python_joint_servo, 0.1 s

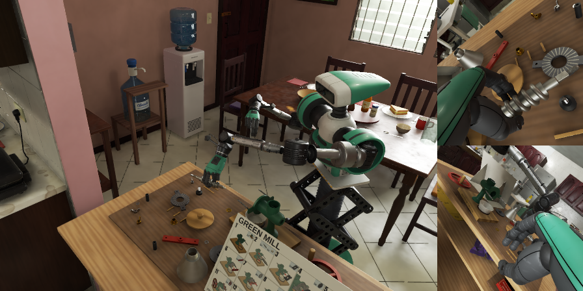R joints -9 47 35 126 115 -81 -50, 354 -255 200, 17 46 -87, 29 82 49, 23, tips 15 28 124, 23 65 126, 6 66 125, -10 40 66, -22 39 59. L joints 104 3 -109 59 69 -85 103, 637 28 120, 0 1 -100, -71 -71 0, 29, tips 17 -25 124, 24 -69 125, 7 -69 125, -10 -43 56, -22 -42 51. Torso joints 248. Base. Camera 854 1161 1026, -18 -83 -52, -98 19 4
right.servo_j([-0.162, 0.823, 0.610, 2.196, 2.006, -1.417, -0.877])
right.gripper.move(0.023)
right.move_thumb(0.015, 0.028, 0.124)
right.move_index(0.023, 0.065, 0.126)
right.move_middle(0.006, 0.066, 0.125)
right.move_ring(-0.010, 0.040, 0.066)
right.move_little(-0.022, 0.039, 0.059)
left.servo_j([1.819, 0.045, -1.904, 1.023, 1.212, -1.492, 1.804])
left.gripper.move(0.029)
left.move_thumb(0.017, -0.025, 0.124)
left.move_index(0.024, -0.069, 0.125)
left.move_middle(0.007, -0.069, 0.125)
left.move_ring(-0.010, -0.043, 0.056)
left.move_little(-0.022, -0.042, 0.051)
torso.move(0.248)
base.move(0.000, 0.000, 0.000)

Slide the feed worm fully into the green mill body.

right.servo_j([-0.164, 0.822, 0.612, 2.201, 2.006, -1.417, -0.874])
right.move_thumb(0.015, 0.027, 0.124)
right.move_middle(0.006, 0.065, 0.125)
right.move_ring(-0.010, 0.041, 0.066)
right.move_little(-0.021, 0.039, 0.060)
left.servo_j([1.823, 0.058, -1.899, 1.040, 1.214, -1.491, 1.809])
left.gripper.move(0.014)
left.move_thumb(0.019, -0.053, 0.114)
left.move_index(0.022, -0.056, 0.121)
left.move_middle(0.006, -0.054, 0.119)
left.move_ring(-0.011, -0.043, 0.055)
left.move_little(-0.021, -0.041, 0.052)
base.move(0.021, -0.029, 0.105)
